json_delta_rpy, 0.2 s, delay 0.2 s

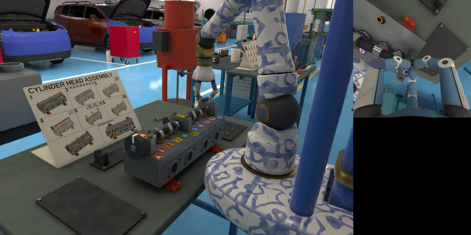R 403 -205 177, 0 -1 -100, 4 -100 1, 8, tips 0 -11 132, 11 6 132, -10 7 132. Base. Camera -86 712 507, 52 -77 -37, -82 -57 2

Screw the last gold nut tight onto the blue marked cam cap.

{"arm": {"position": {"x": 0.6, "y": -0.3, "z": 0.6}, "rotation": {"roll": 0.0, "pitch": 0.0, "yaw": -5.1}, "grip": 0.10}}
